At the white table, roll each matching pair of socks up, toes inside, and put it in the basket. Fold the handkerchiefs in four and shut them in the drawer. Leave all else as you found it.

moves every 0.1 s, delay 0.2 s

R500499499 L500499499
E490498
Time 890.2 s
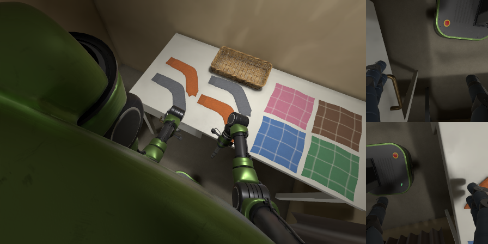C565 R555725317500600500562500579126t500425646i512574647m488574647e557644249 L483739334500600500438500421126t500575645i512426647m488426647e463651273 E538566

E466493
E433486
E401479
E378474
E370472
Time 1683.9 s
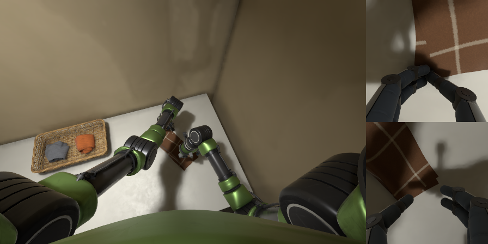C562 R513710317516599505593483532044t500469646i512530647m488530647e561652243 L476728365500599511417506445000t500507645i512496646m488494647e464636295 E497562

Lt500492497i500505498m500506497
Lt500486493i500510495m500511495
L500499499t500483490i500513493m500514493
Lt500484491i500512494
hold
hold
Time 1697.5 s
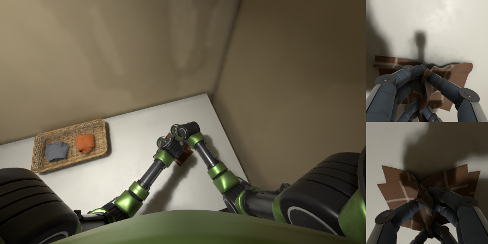C562 R495721339496600494574499433000t500494642i512508644m488508645e553652257 L481721324507600505426502568000t500507642i512490645m488490645e442652239 E497562

R501470500 L500470499
R500470499 L500470499
R500470499 L500470499
R500470499 L500470499
R500470499 L500471499
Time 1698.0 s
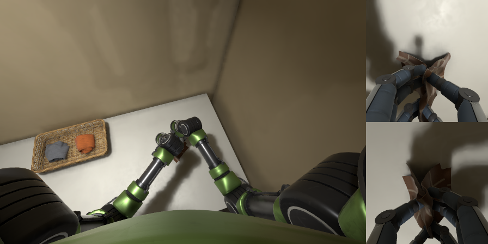C562 R495709338495600494574500433000t500494642i512508644m488508645e554652255 L481708324506600506426500568000t500507642i512490645m488490645e442652238 E497562

R500474500 L500475499
R500479500 L500479499
R500487500 L500486499
R501492499 L500492499
hold
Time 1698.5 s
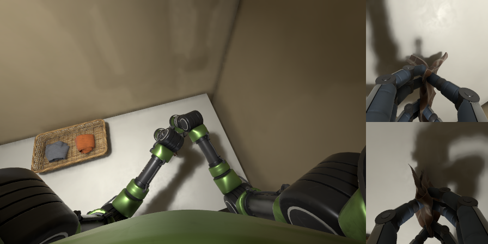C562 R494696338495600494574500433000t500494642i512508644m488508645e554652256 L481697324506600506426500568000t500507642i512490645m488490645e442652239 E497562

hold
hold
hold
hold
B499503503
B496508509
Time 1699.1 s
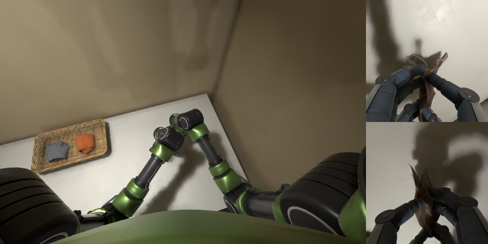C562 R495695338495600494574500433000t500494642i512508644m488508645e554652256 L481695324506600506426500568000t500507642i512490645m488490645e442652239 E497562

B493514517
R497499498 B490521524
B487527531
B484532538
B482537544
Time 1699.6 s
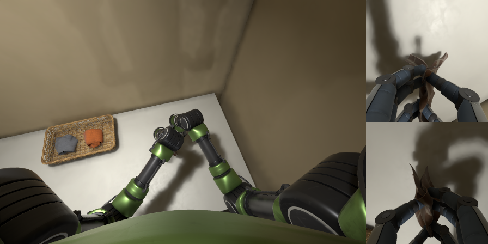C562 R494695338494600494574500433000t500494642i512508644m488508645e554652256 L481695324505600505426500568000t500507642i512490645m488490645e443652240 E497562

B479542550
B476547555
B474550560
B472554565
B470557569
